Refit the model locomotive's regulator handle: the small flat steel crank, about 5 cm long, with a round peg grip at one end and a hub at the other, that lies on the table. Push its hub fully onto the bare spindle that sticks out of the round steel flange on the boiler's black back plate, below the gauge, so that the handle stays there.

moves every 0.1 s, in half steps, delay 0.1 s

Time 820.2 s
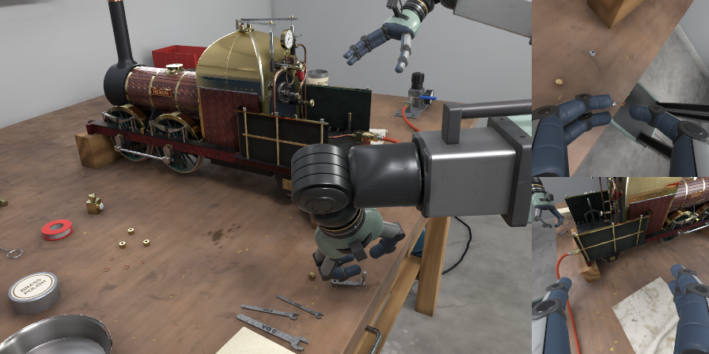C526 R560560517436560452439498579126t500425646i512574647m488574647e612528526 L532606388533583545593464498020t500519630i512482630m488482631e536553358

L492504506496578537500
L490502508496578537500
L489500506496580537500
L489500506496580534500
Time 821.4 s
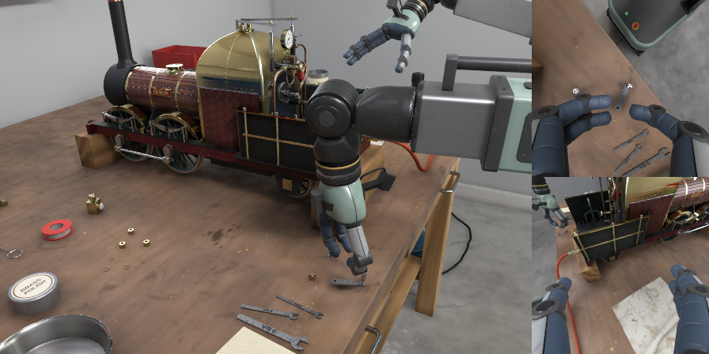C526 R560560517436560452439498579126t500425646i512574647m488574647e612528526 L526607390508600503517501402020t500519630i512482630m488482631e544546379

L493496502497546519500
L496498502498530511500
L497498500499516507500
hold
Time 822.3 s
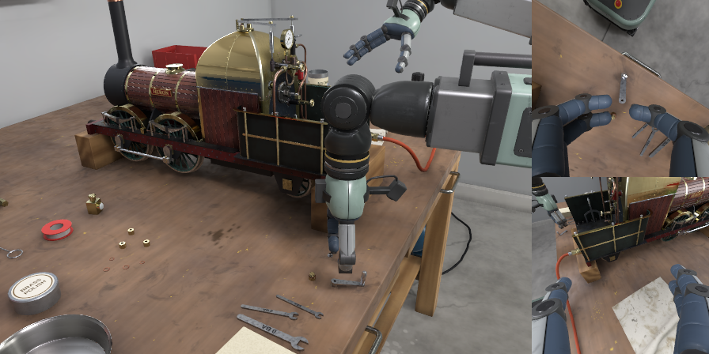C526 R560560517436560452439498579126t500425646i512574647m488574647e612528526 L524607390500600500494500400020t500519630i512482630m488482631e548546381

L498548496499500499500
L500548497
L500542497
L499530499
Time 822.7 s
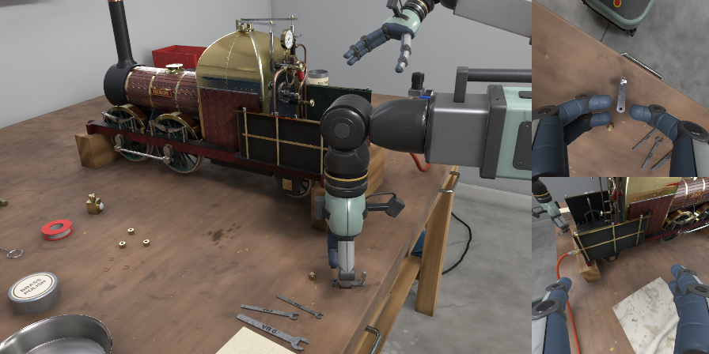C526 R560560517436560452439498579126t500425646i512574647m488574647e612528526 L524615389500600500494500400020t500519630i512482630m488482631e547553380

L499520499
hold
hold
hold
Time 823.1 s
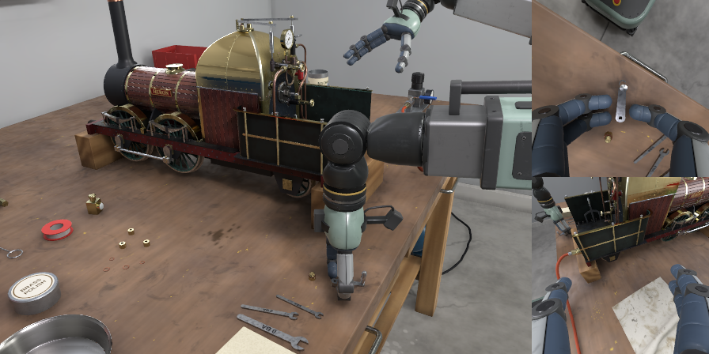C526 R560560517436560452439498579126t500425646i512574647m488574647e612528526 L524618389500600500494500400020t500519630i512482630m488482631e547555380

hold
Lt500496500i500505500m500505500
L500498500
Lt500496500i500505500m500505500
Lt500497500i500505500m500505500
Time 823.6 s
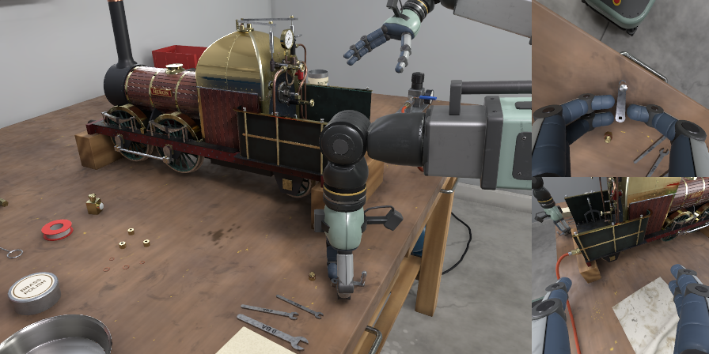C526 R560560517436560452439498579126t500425646i512574647m488574647e612528526 L524618389500600500494500400012t500515630i512487630m488486630e547555380

Lt500497500i500505500m500505500
Lt500497500i500505500m500505500
Lt500496500i500505500m500505500
Lt500499498i500501499m500501499
Lt500495496i500504497m500504497
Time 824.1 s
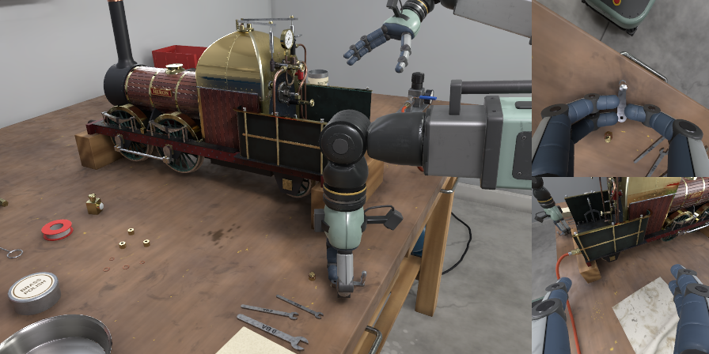C526 R560560517436560452439498579126t500425646i512574647m488574647e612528526 L524618389500600500494500400005t500513630i512491631m488491631e547555380

Lt500491493i500507495m500507495
Lt500490493i500508495m500508494
L501496499t500490495i500508496m500509495
L500492500t500492497i500507497m500508496
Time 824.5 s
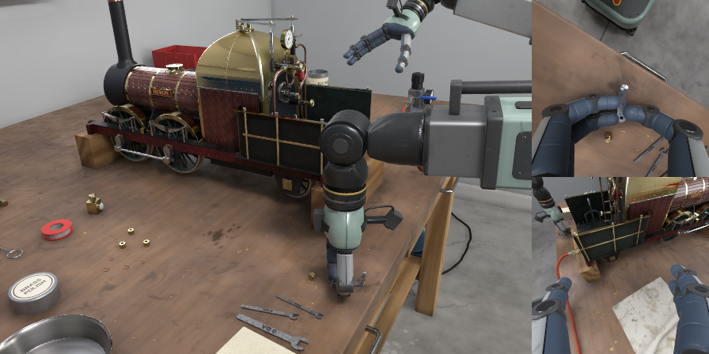C526 R560560517436560452439498579126t500425646i512574647m488574647e612528526 L524618389500600500494500400003t500511628i512492630m488491630e547555380

L500482500t500495498i500505498m500506497
L500474500t500497499i500503498m500505497
L501464499t500499500i500502499m500503498
L501454499
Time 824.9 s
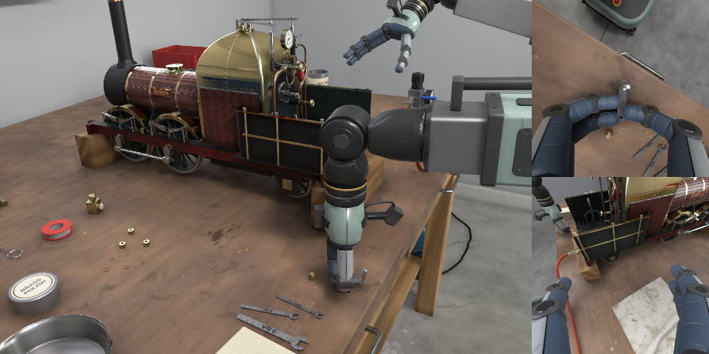C526 R560560517436560452439498579126t500425646i512574647m488574647e612528526 L524615389500600500494500400003t500512629i512492630m488491631e547552380

L500448500
L500450500t500497499i500502499m500504498
L500464500
L500480500
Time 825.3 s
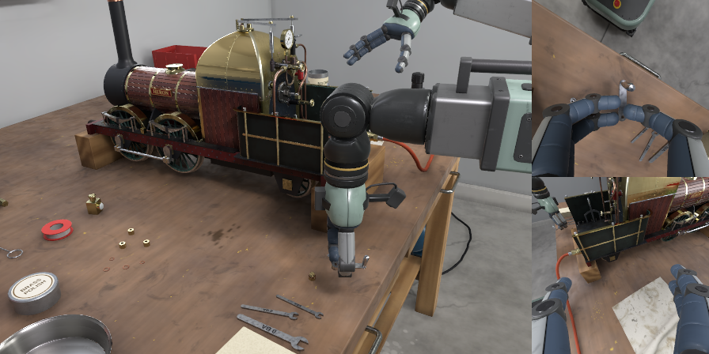C526 R560560517436560452439498579126t500425646i512574647m488574647e612528526 L524608389500600500494500400003t500512630i512492630m488491630e547547380

Lt500496498i500502499
hold
Lt500495497i500503499m500505498
hold
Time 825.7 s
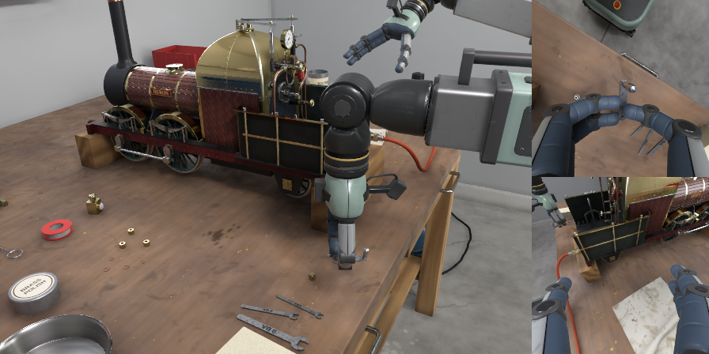C526 R560560517436560452439498579126t500425646i512574647m488574647e612528526 L524606389500600500494500400003t500512630i512493630m488492630e547545380

L501506499t500493496i500504499
L500518500t500493495m500506497
L500532500t500492495i500504498
L500542500t500491494m500507497
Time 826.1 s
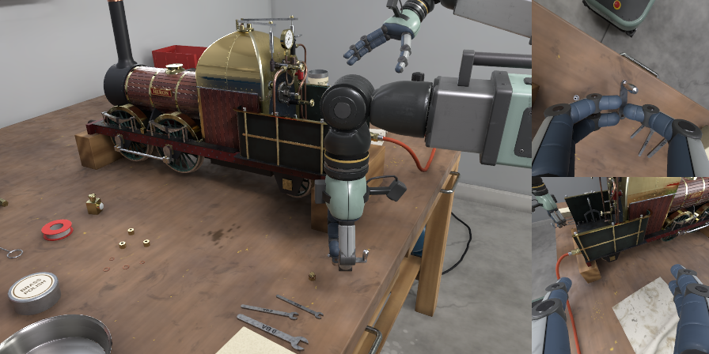C526 R560560517436560452439498579126t500425646i512574647m488574647e612528526 L524607389500600500494500400003t500512631i512493630m488492630e547546380

L500544500i500505498
L500540500
L500530500t500490493i500505497m500508496
L500522500
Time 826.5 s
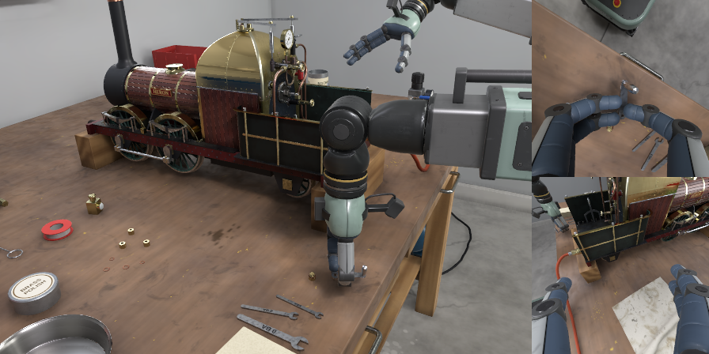C526 R560560517436560452439498579126t500425646i512574647m488574647e612528526 L524614389500600499494500400002t500512631i512494630m488492630e547552380

L500516500t500489492i500506497
L500510500t500488492
L500510500t500488491i500507496m500509495
L500512500t500487491
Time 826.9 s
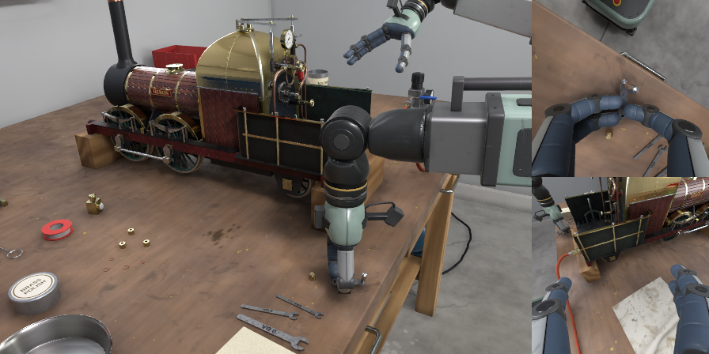C526 R560560517436559452439498579126t500425646i512574647m488574647e612528526 L524617389500600500494500400002t500512630i512494630m488492630e547554380

hold
hold
L499504499
L499500499t500490494i500505498m500507498
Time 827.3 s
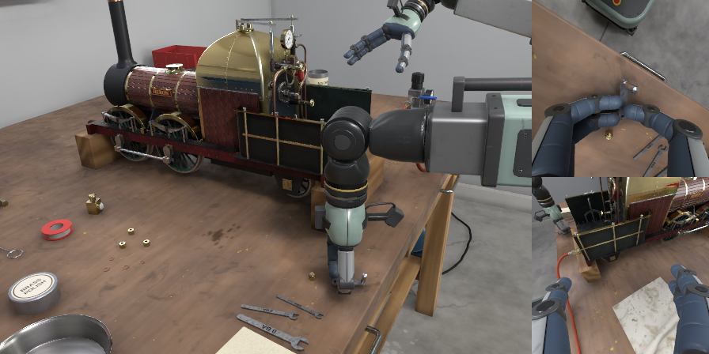C526 R561560517436559452439498579126t500425646i512574647m488574647e612528526 L524617389500600499494499400003t500512630i512494630m488492629e547554380

Lt500497498i500502499m500503499
L500500500t500501500i500499500m500499500
Lt500503500i500497500m500497500
Lt500506500i500494500m500494500
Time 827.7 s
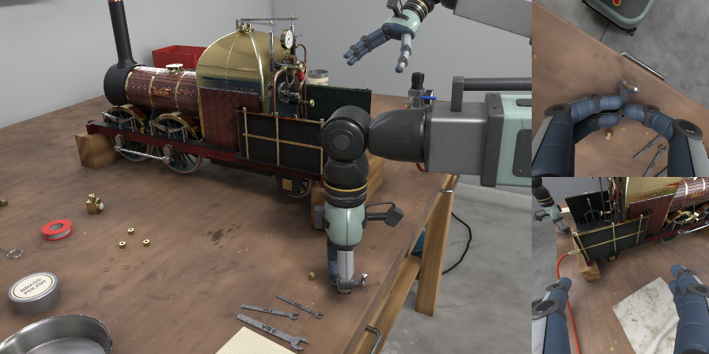C526 R560560517436560452439498579126t500425646i512574647m488574647e612528526 L524617389500600499494499400003t500513630i512493630m488492629e547554380

Lt500508500i500489501m500491501
Lt500504500
hold
Lt500499499
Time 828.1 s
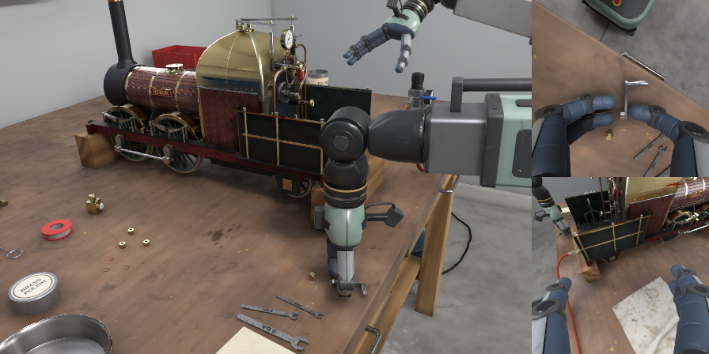C526 R560560517436560452439498579126t500425646i512574647m488574647e612528526 L524617389500600500494500400018t500520630i512485631m488484630e547554380

hold
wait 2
L500486500
L501476499500504500500
L503470497500514500500
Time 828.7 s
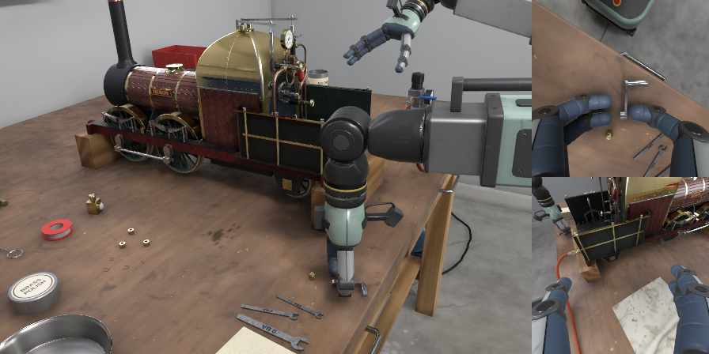C526 R560560517436560452439498579126t500425646i512574647m488574647e612528526 L524616389500600500494500400019t500519629i512482631m488482630e547553380

L504472496500526500500
L507476493501544499500
L510482492501560499500
L514490491501572499500
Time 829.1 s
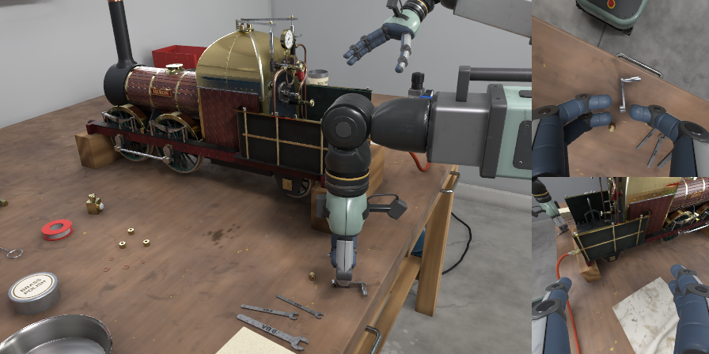C526 R560560517436560452439498579126t500425646i512574647m488574647e612528526 L525612389500600500481500402019t500519629i512482631m488482630e548550380

L514494491500576500500
L515498489500576500500
L515498489500576500500
L515498489501576499500
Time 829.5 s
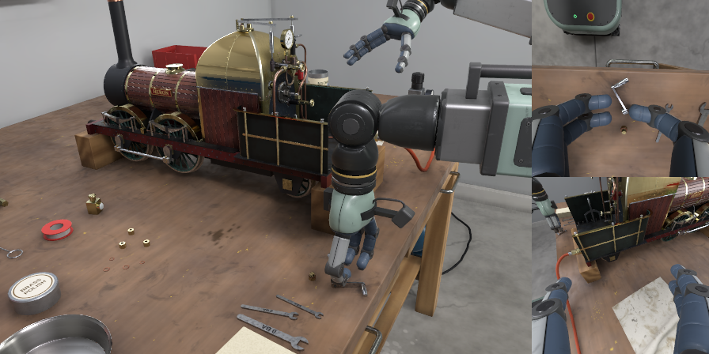C526 R560560517436560452439498579126t500425646i512574647m488574647e612528526 L527611387501600500442500419019t500519629i512482631m488482630e550549378

L515498489501576499500
L515498489501576499500
L512500489501576499500
L512504489501576499500
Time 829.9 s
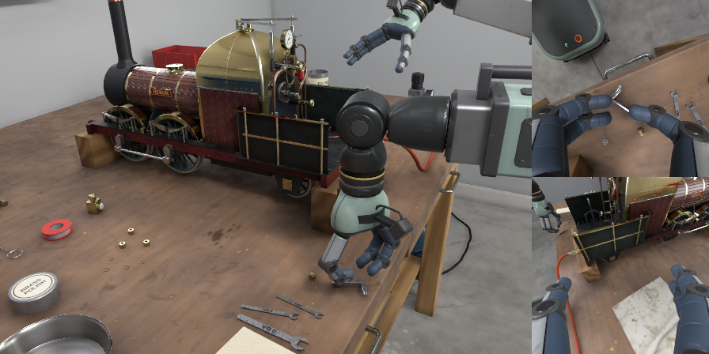C526 R560560517436560452439498579126t500425646i512574647m488574647e612528526 L530611385501600500410501457019t500519629i512482631m488482630e553549376

L511512491501572501500
L510516492501558501500
L507520495500542500500
L504524498500524500500
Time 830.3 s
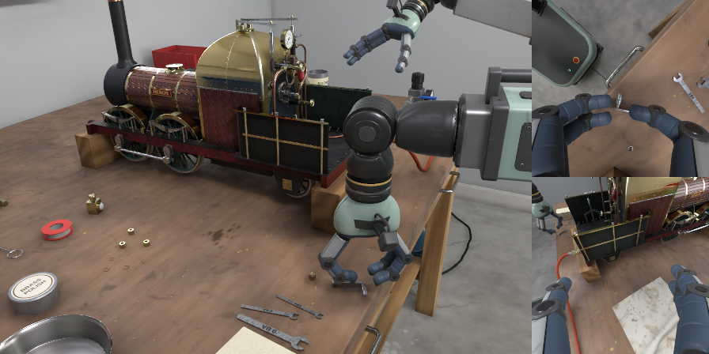C526 R560560517436560452439498579126t500425646i512574647m488574647e612528526 L532612384501600501400501491019t500519629i512482631m488482630e554551375

L501526499
L500524500
L500520500
L500512500
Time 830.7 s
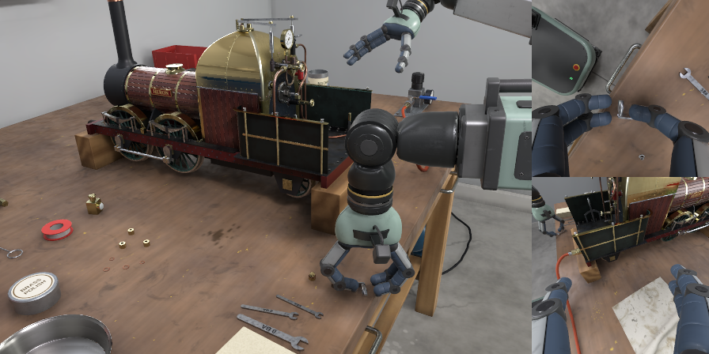C526 R560560517436560452439498579126t500425646i512574647m488574647e612528526 L532617384501600500400501502019t500519629i512482631m488482630e555555375

hold
hold
L500500500t500495500i500505500m500505500
hold
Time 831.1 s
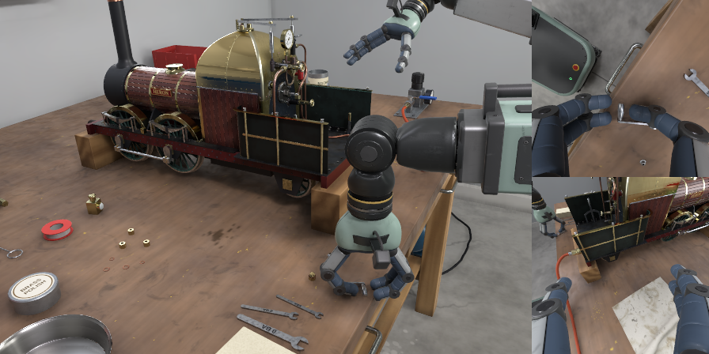C526 R560560517436560452439498579126t500425646i512574647m488574647e612528526 L532618384501600500400501502019t500519629i512482631m488483630e555555375

Lt500495500i500505500
Li500505500m500505500
Lt500497500i500505500m500505500
Li500505500m500505500
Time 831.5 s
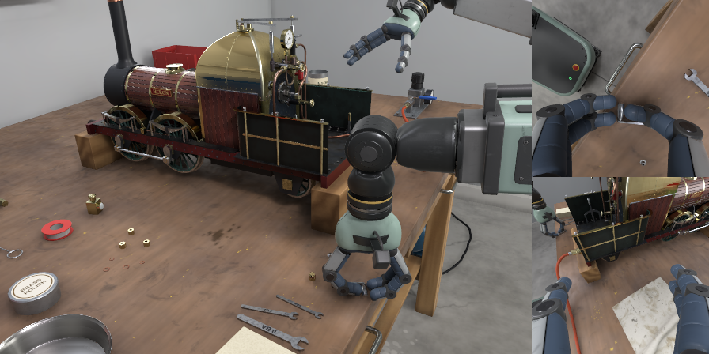C526 R560560517436560452439498579126t500425646i512574647m488574647e612528526 L532618384501600500400501502007t500513629i512489630m488489630e555555375

Lt500497500i500505500m500505500
Lt500501500i500505500m500505500
Lt500500499i500501499m500501499
Lt500497498i500502498m500501498
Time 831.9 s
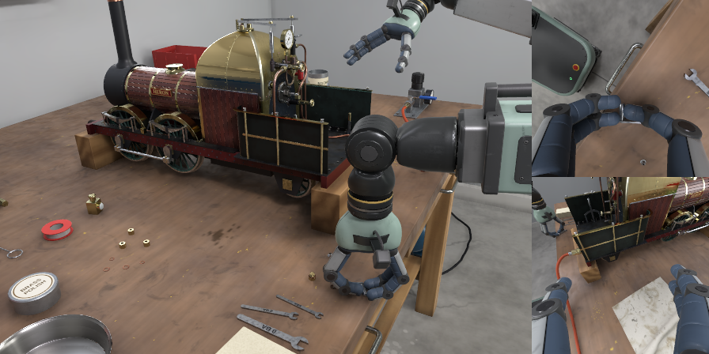C526 R560560517436560452439498579126t500425646i512574647m488574647e612528526 L532618384501600500400501502003t500513629i512493631m488493631e555555375

Lt500494496i500502497m500502497
Lt500494497i500503498m500503498
Lt500494497i500504498m500504498
L500496500t500495498
